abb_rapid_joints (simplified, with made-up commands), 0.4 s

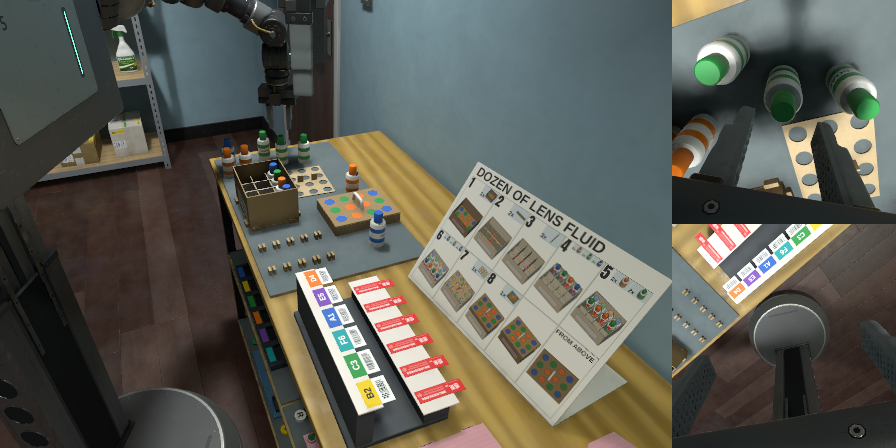R joints 151 -3 -146 91 -27 59 -172, 521 -82 562, 0 0 -100, 0 -100 0, 110. L joints 74 85 -108 75 -56 7 -12, 308 717 139, 0 0 -100, 100 -6 0, 44. Torso joints 889. Base. Camera 599 -632 730, -7 81 -58, 100 9 1
T_ROB_R: MoveAbsJ [150.6,-3.1,-146.1,91.4,-27.3,59.2,-172.4], v10, fine, tool0;
T_ROB_R: g_MoveTo 110.0;
T_ROB_L: MoveAbsJ [73.8,85.5,-108.0,75.1,-56.5,7.4,-11.6], v10, fine, tool0;
T_ROB_L: g_MoveTo 44.1;
Set_torso [888.7];
Set_base [0.0,0.0,0.0];

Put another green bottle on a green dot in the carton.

T_ROB_L: MoveAbsJ [73.0,85.1,-108.4,74.9,-55.3,7.4,-11.3], v10, fine, tool0;
T_ROB_L: g_MoveTo 34.1;
